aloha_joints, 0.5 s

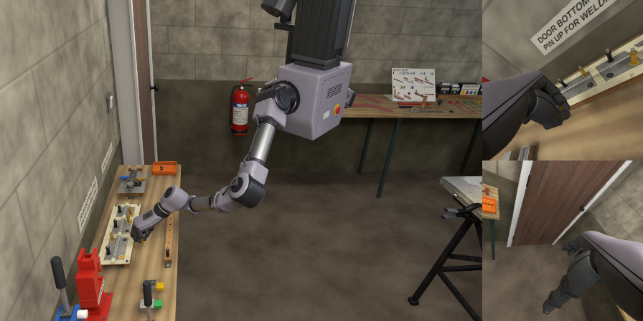R joints 2 62 133 47 -81 37, 454 -396 1216, 0 0 -100, 100 0 0, 96, tips 15 -12 123, 26 105 124, 5 106 125, -16 106 122, -40 102 103. L joints -31 48 92 -7 -47 91, 316 624 932, 8 10 -99, -56 -82 -12, 0, tips 15 -39 123, 21 -52 125, 5 -57 125, -12 -42 56, -28 -40 51. Torso joints 792. Base. Camera -654 1324 1892, 53 -71 -46, -78 -62 5
[-0.543, 0.831, 1.607, -0.116, -0.813, 1.585, 0.00, 0.015, -0.039, 0.123, 0.021, -0.052, 0.125, 0.005, -0.057, 0.125, -0.012, -0.042, 0.056, -0.028, -0.040, 0.051, 0.027, 1.080, 2.317, 0.816, -1.405, 0.653, 1.00, 0.015, -0.012, 0.123, 0.026, 0.105, 0.124, 0.005, 0.106, 0.125, -0.016, 0.106, 0.122, -0.040, 0.102, 0.103, 0.792, 0.000, 0.000, 0.000]

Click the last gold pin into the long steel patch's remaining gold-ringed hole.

[-0.326, 0.831, 1.301, 0.033, -0.648, 1.359, 0.00, 0.020, -0.070, 0.107, 0.020, -0.036, 0.117, 0.005, -0.040, 0.116, -0.012, -0.042, 0.056, -0.027, -0.040, 0.051, 0.025, 1.084, 2.318, 0.817, -1.402, 0.655, 1.00, 0.015, -0.012, 0.123, 0.026, 0.105, 0.124, 0.005, 0.106, 0.125, -0.016, 0.106, 0.122, -0.040, 0.102, 0.103, 0.792, 0.000, 0.000, 0.000]
